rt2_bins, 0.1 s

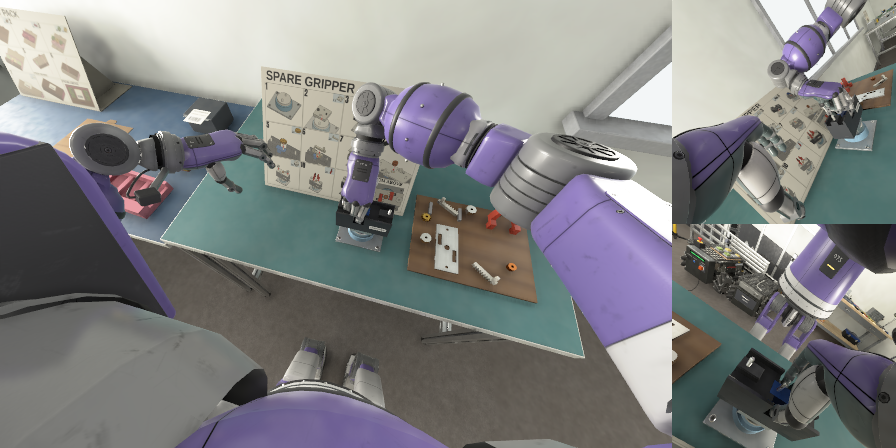R 378 34 947, 0 0 -100, -100 2 0, 16, tips 15 25 124, 15 69 125, 7 44 67, -10 42 59. L 355 274 1027, 26 -23 -94, -71 61 -35, 74, tips 15 -2 125, 21 -91 126, 4 -92 125, -13 -92 122. Base. Head 15 61. Camera 85 17 1402, 47 13 -87, 26 -97 0

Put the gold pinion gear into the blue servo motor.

0 128 128 128 128 128 128 209 128 128 128 128 128 128 128 128 130 128 128 129 128 128 128 128 128 128 58 128 128 128 128 128 128 128 128 128 128 128 128 128 128 128 128 128
